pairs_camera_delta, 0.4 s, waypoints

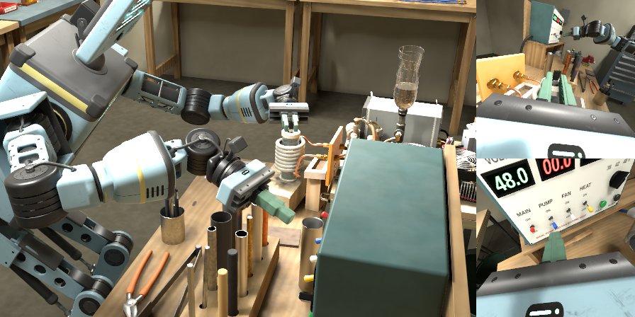R 88 103 1064, 76 55 -34, -58 35 -73, 0. L 144 -86 1604, -1 45 -89, -100 -1 0, 14. Base. Camera 865, 1 -89 -45

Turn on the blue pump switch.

R: position x=+0 y=+0 z=+0 | L: position x=+3 y=-32 z=+36 grip=+29 | base forward=+0 left=+0 turn_left=+0.0
